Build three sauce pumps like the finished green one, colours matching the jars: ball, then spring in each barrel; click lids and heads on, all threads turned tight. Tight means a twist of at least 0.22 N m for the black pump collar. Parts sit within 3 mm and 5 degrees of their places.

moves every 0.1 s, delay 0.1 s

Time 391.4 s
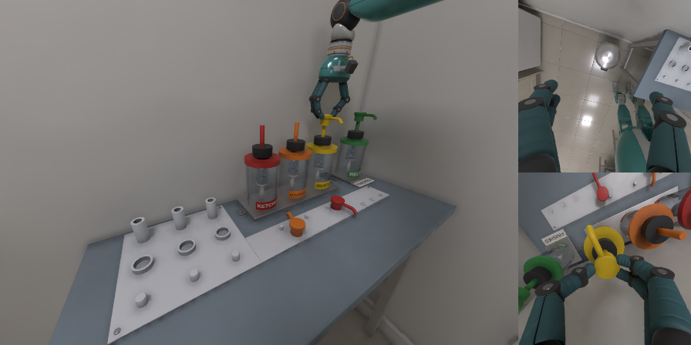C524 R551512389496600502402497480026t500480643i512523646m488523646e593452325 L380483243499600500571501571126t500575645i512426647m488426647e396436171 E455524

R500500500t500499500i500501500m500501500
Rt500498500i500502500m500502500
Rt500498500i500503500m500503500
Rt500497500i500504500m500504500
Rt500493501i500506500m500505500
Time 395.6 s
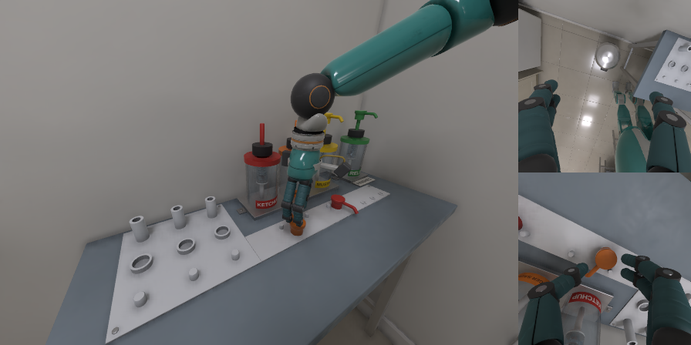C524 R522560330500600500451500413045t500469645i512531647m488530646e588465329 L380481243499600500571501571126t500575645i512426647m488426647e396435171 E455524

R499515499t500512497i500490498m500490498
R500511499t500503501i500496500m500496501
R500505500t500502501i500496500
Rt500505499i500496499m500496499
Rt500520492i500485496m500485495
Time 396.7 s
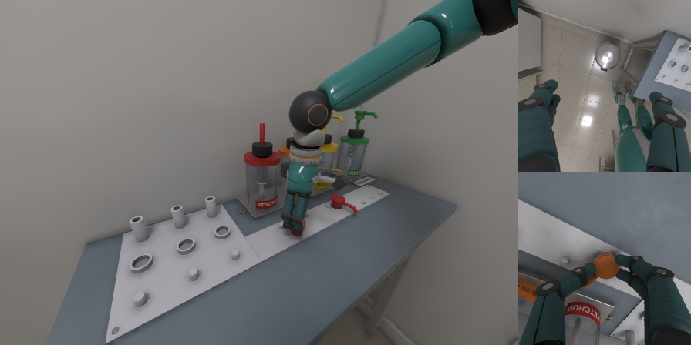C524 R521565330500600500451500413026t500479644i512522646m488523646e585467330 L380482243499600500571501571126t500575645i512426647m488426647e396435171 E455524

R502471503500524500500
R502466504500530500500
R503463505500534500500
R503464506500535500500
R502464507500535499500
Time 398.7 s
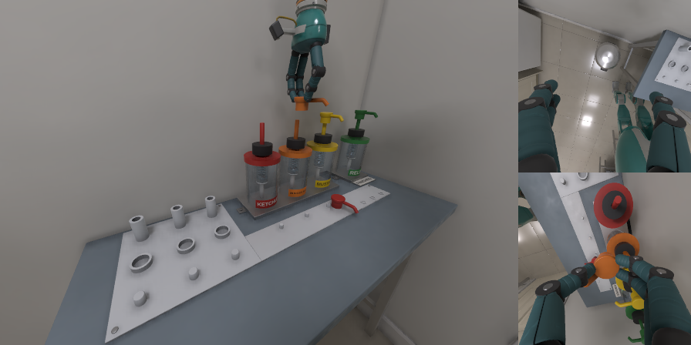C524 R525498361500600499477501597026t500479644i512522646m488523646e590447325 L380481243499600500571501571126t500575645i512426647m488426647e396435171 E455524

R502510528501530500500
R502514517501521499500
R501512507501511500500
R501509502
R501507501
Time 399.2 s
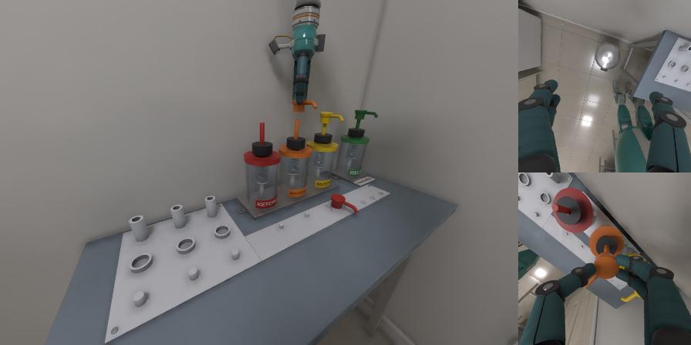C524 R525502373500600499522501598026t500479644i512522646m488523646e585450328 L380481243499600500571501571126t500575645i512426647m488426647e396435171 E455524

R500505500
R500503500
hold
hold
hold
R498503500
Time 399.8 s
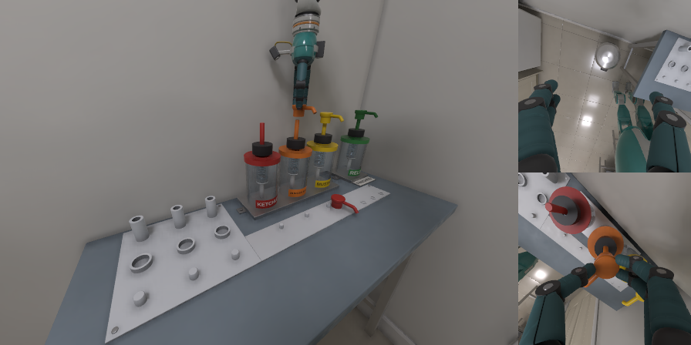C524 R526504373500600499522501598026t500479644i512522646m488523646e585450328 L380481243499600500571501571126t500575645i512426647m488426647e396435171 E455524

R498505500
R498507500
R499507500
R500508499501500500500
R501508498502500501500
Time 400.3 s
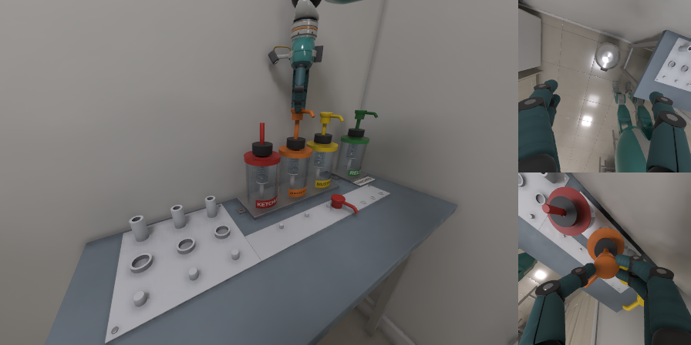C524 R525507373500600499522501598026t500479644i512522646m488523646e585451328 L380481243499600500571501571126t500575645i512426647m488426647e396435171 E455524

R501509499503500501500
R501511499
R500512500
R500513500500500500500
R501516500
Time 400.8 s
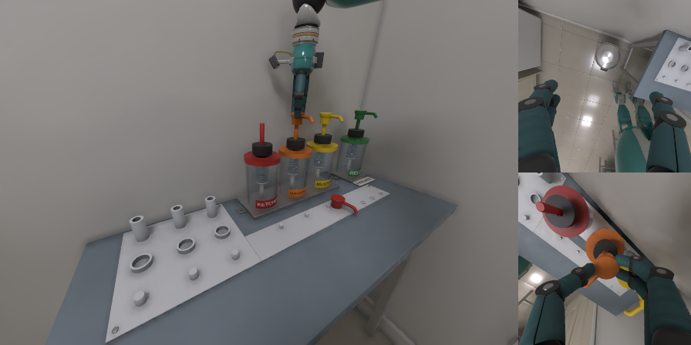C524 R525510373498600503522497598026t500479644i512522646m488523646e587452328 L380481243499600500571501571126t500575645i512426647m488426647e396435171 E455524

R501518500
hold
hold
hold
hold
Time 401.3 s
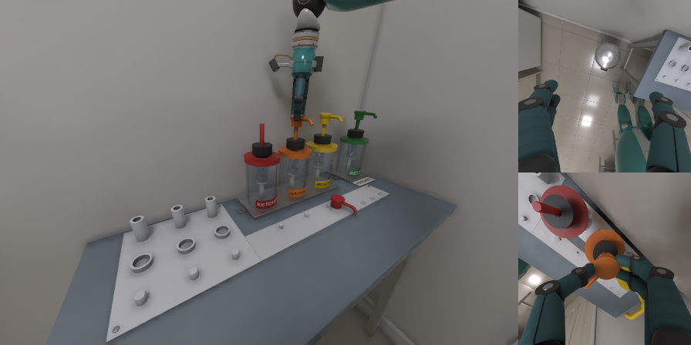C524 R525511373498600504522496597026t500480643i512523646m488523645e587452328 L380482243499600500571501571126t500575645i512426647m488426647e396435171 E455524

R501507500
R501500500t500525488i500478492m500478492
R500499501t500509497i500492498m500492498
Rt500499500i500501500m500501500
Rt500498500i500502500m500502500
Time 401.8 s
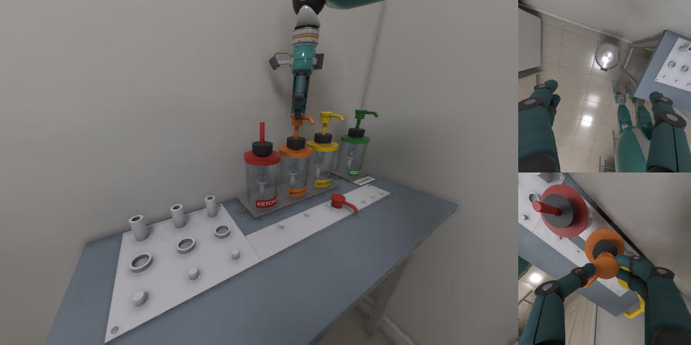C524 R525510373499600503522497598028t500479644i512523646m488523646e587452327 L380481243499600500571501571126t500575645i512426647m488426647e396435171 E455524

Rt500498500i500503500m500503500
R500500500t500497500i500504500m500504500
Rt500493501i500506500m500506500
Rm500504500
Rt500495501
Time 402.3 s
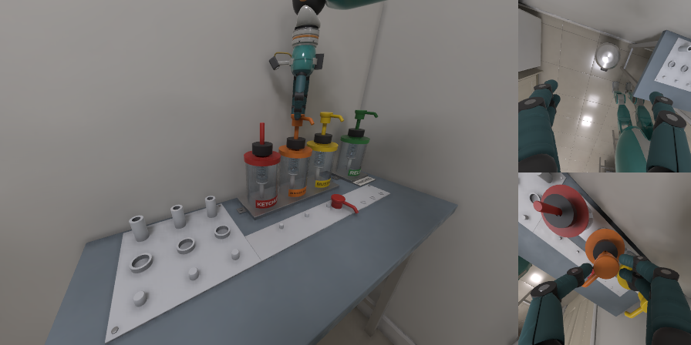C524 R525510373499600503522497598040t500472644i512529646m488530646e587452327 L380481243499600500571501571126t500575645i512426647m488426647e396435171 E455524

Rt500497501
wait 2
R500499500
R500493500
R501487500
R503485499
R507487496
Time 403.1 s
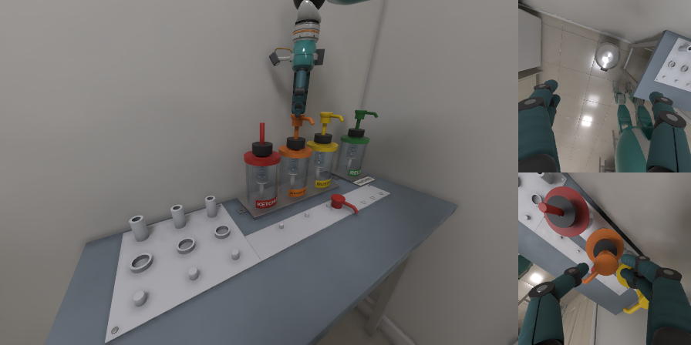C524 R525507373498600503522497598045t500468645i512531646m488531646e587451327 L380481243499600500571501571126t500575645i512426647m488426647e396435171 E455524

R515489491
R524493485t500498500i500501500m500501500
R532506480
R536520477t500499500
R535530476499499500500
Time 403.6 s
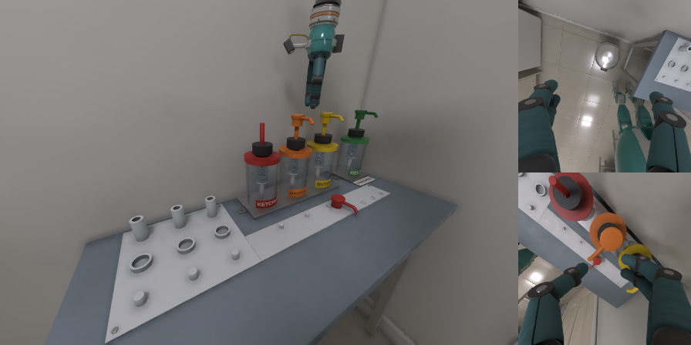C524 R535504367498600503522497598047t500467645i512532646m488531646e597447321 L380481243499600500571501571126t500575645i512426647m488426647e396435171 E455524

R532535478498497499500
R529540480498497499500
R526543482498498499500
R522546485498498499500
R517548489499498500500
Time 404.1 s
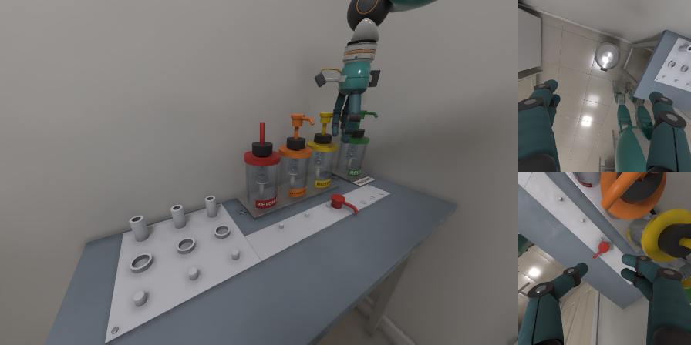C524 R552523355500600501518499598047t500467645i512532646m488531646e608443310 L380481243499600500571501571126t500575645i512426647m488426647e396435171 E455524

R511551495499498500500
R504550500
R498544504500500500500
R495534506
R496523505
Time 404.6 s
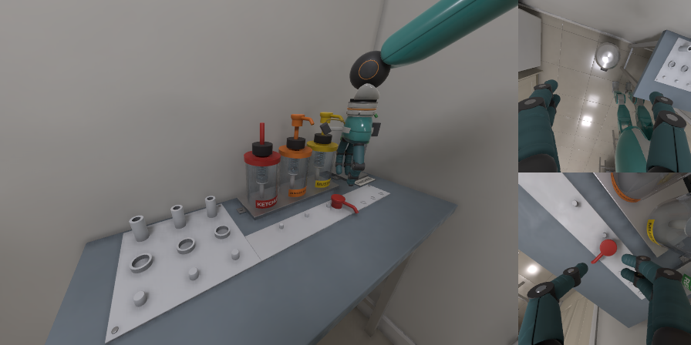C524 R556549353500600499516501599047t500467645i512532646m488531646e605448315 L380481243499600500571501571126t500575645i512426647m488426647e396435171 E455524

R498514502
R500508501
R500506500
R499504500
hold
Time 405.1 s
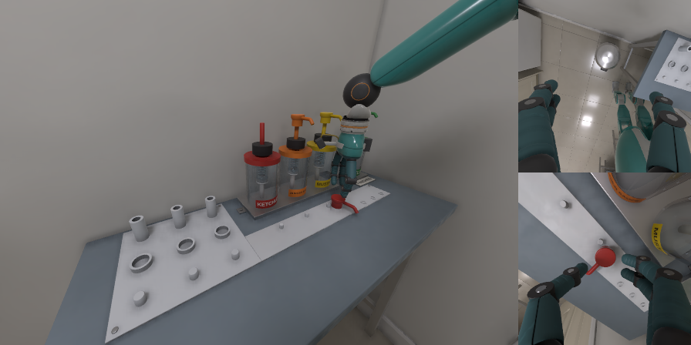C524 R555557355500600500516500599047t500467645i512532646m488531646e602453319 L380481243499600500571501571126t500575645i512426647m488426647e396435171 E455524

R500501500
hold
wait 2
R501507501t500503500i500498500m500498500
R501514501t500512498i500492499m500492499
R501517501t500505499i500497500m500497500
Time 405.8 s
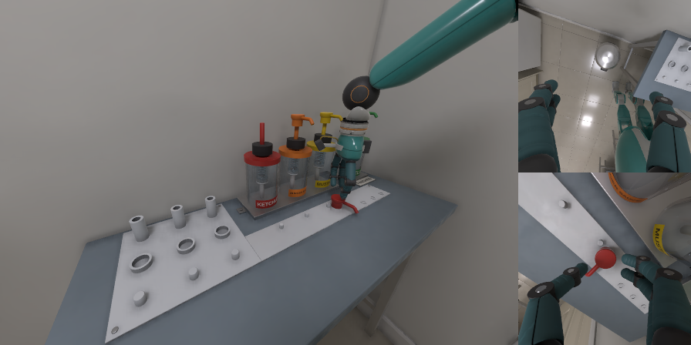C524 R555559355500600500516500599047t500468645i512532646m488531646e602454319 L380481243499600500571501571126t500575645i512426647m488426647e396435171 E455524

R500516501t500513496i500490498m500490498
R500510500t500502501i500497501m500497501
R500505500t500496502i500497501m500497501
Rt500505500i500496500m500496500
Rt500521492i500484495m500485495
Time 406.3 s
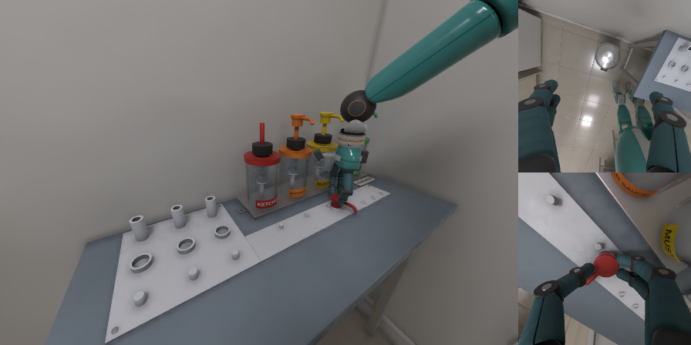C524 R555565355500600500516500599031t500476645i512525646m488524646e600457321 L380481243499600500571501571126t500575645i512426647m488426647e396435171 E455524

R500500500t500534483i500475490m500475490
Rt500533482i500473489m500474489
R500499500t500534481i500470487m500472488
R500493500t500533482
R499487500
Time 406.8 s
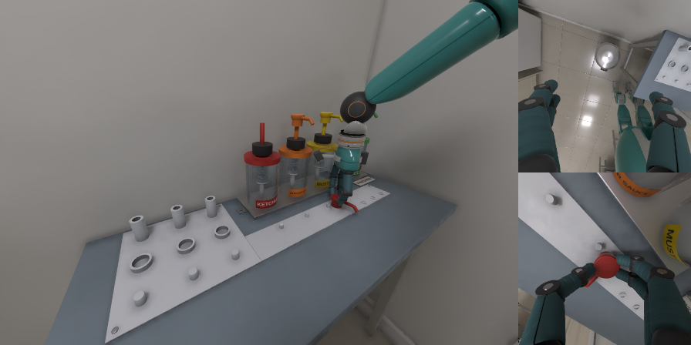C524 R555565355500600500516500599026t500480644i512523646m488522646e600457321 L380481243499600500571501571126t500575645i512426647m488426647e396435171 E455524

R498483497
R496480492
R492470487
R489460484
R485453482
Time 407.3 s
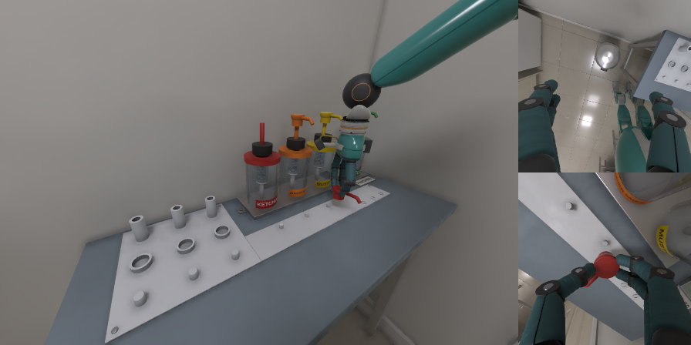C524 R553555352500600500516500599026t500480644i512523646m488522646e603452318 L380481243499600500571501571126t500575645i512426647m488426647e396435171 E455524

R482451483500501500500
R479451487
R476452491499501500500
R471453496499502500500
R467455501
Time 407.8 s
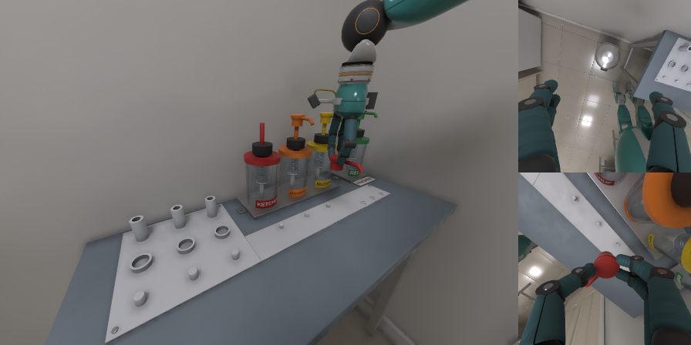C524 R544529344500600500517500598026t500480644i512523646m488522646e606444312 L380481243499600500571501571126t500575645i512426647m488426647e396435171 E455524

R464459507500502500500
R461462512
R459466515500502500500e465511527
R457469518e459508527
R456475520500501500500
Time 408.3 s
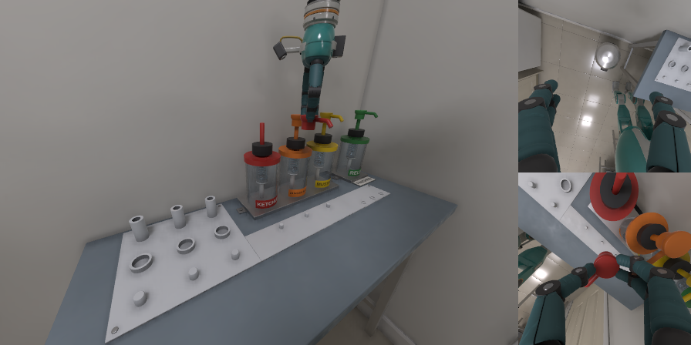C524 R524507348500600500521500598026t500480644i512523646m488522646e595449323 L380481243499600500571501571126t500575645i512426647m488426647e396435171 E455524

R456482520500501500500
R461492517500502500500
R470504513
R482511508
R492511504
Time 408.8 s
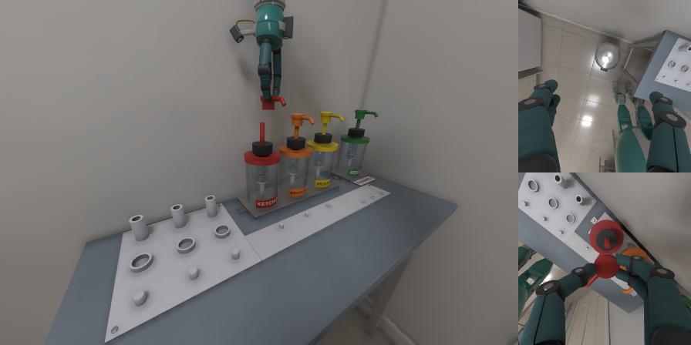C524 R503499357500600499523501597026t500480644i512523646m488522646e573453333 L380481243499600500571501571126t500575645i512426647m488426647e396435171 E455524

R498509502
R500507500
R500505500
hold
R500501500
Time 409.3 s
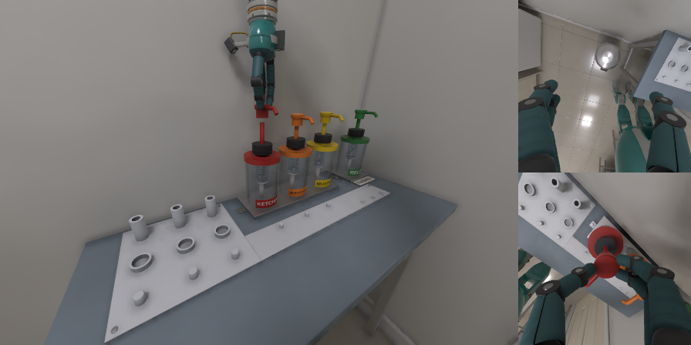C524 R501504358500600500523500597026t500480644i512523646m488522646e571455334 L380481243499600500571501571126t500575645i512426647m488426647e396435171 E455524

hold
hold
hold
R500503500
R500506500
R500507500
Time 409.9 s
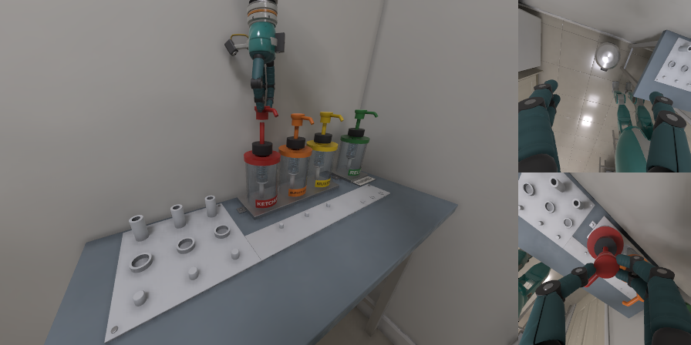C524 R501505358500600500523500597026t500480644i512523646m488522646e571455334 L380481243499600500571501571126t500575645i512426647m488426647e396435171 E455524

R500507499
R500507499501501500500
R500508500502501500500
R500510499
R500512499501501500500
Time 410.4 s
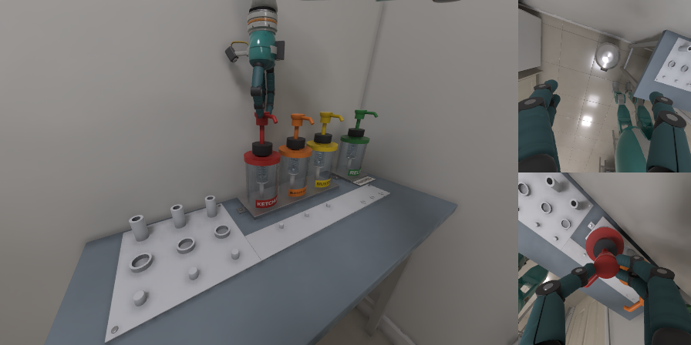C524 R501508358500600502524498597026t500480644i512523646m488522646e571456334 L380481243499600500571501571126t500575645i512426647m488426647e396435171 E455524

R500512500
R501514500t500532483m500471488
R501516500
R501518500t500533482i500471489m500472489
R501515500
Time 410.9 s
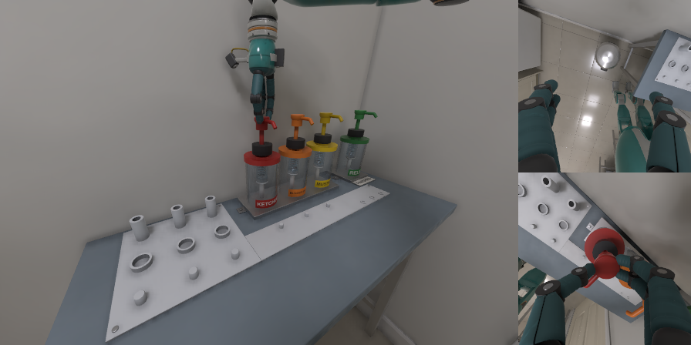C524 R500511358499600503525497597026t500480643i512523646m488522645e572457334 L380481243499600500571501571126t500575645i512426647m488426647e396435171 E455524

hold
hold
hold
R501507500
R501500500t500526488i500478492m500478492
R500499500t500509497i500492498m500492498
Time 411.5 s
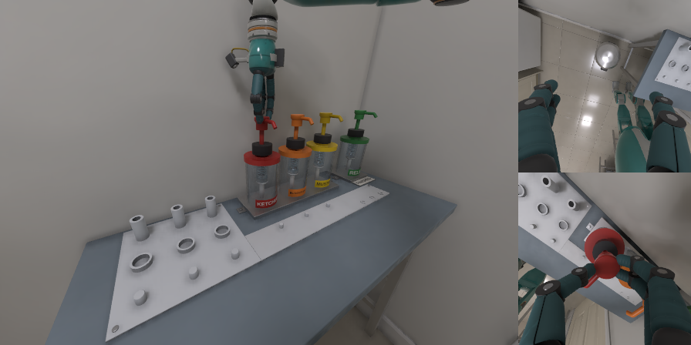C524 R501511358500600503525497597026t500480643i512524646m488522646e572457334 L380481243499600500571501571126t500575645i512426647m488426647e395435171 E455524

Rt500499500i500501500m500501500
Rt500498500i500502500m500502500
R500500500t500498500i500503500m500503500
Rt500497500i500503500m500504500
Rt500493501i500505500m500506500
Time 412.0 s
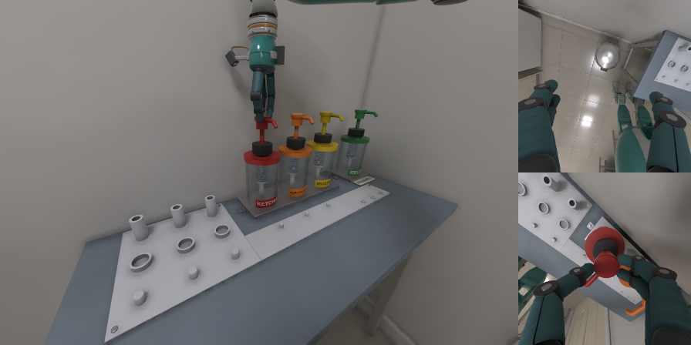C524 R501510358500600502525498597032t500477644i512526646m488525646e572457334 L380480243499600500571501571126t500575645i512426647m488426647e396435171 E455524

Rt500493501i500504500
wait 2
Rt500498500
hold
R500499500
R500492500
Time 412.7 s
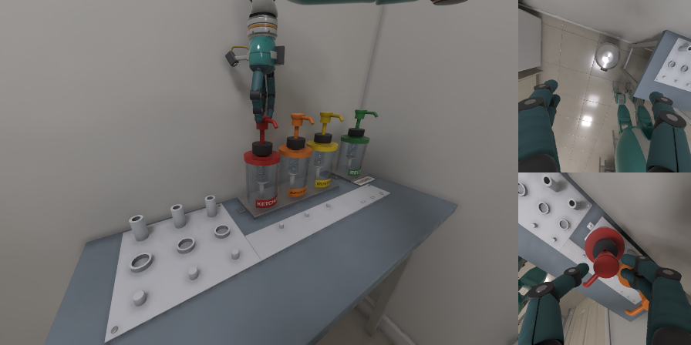C524 R501510358500600502525498597045t500469645i512531646m488531646e572457334 L380481243499600500571501571126t500575645i512426647m488426647e396435171 E455524

R500483499t500500501m500500501e498491499
R500476497
R501474493
R503478482
R503483470
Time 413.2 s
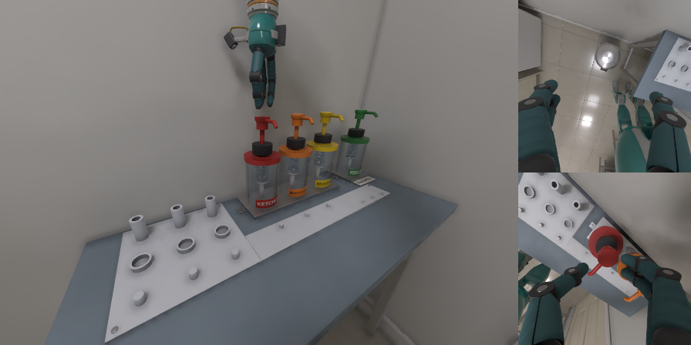C524 R501501356500600502525498597046t500468646i512531646m488531647e572453333 L380481243499600500571501571126t500575645i512426647m488426647e396435171 E455524

R504488461
R505491459
R504494467
R502497479
R501499490
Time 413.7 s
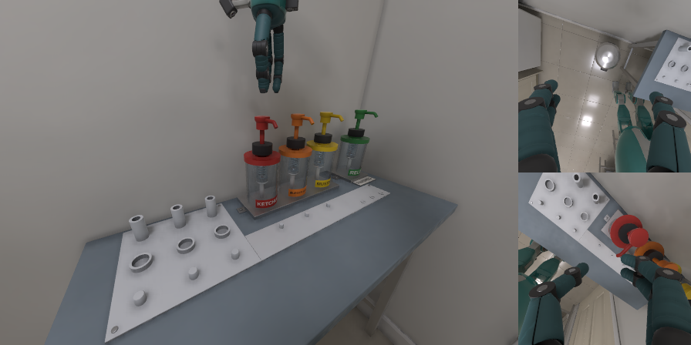C524 R503494338500600503525497597046t500468646i512531646m488531647e577449331 L380481243499600500571501571126t500575645i512426647m488426647e396435171 E455524

R500500497
hold
hold
hold
hold
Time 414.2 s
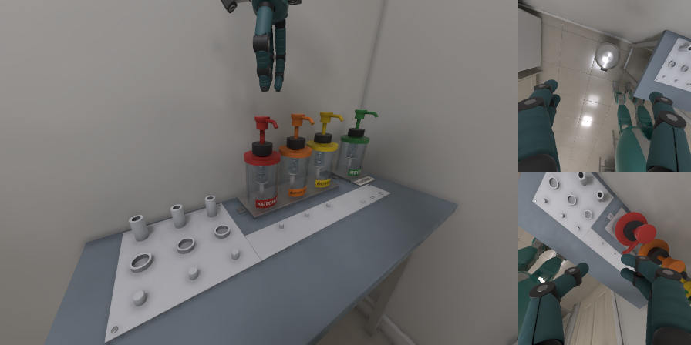C524 R503494336500600502525498597046t500468646i512531646m488531647e577449331 L380481243499600500571501571126t500575645i512426647m488426647e396435171 E455524

hold
R500500500
hold
hold
hold
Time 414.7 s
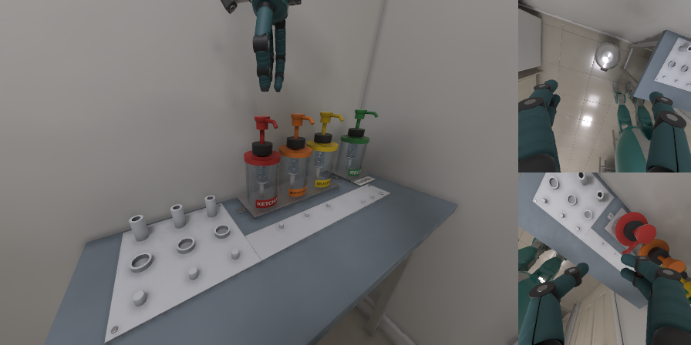C524 R503494336500600502525498597046t500468646i512531646m488531647e577449331 L380481243499600500571501571126t500575645i512426647m488426647e396435171 E455524

done
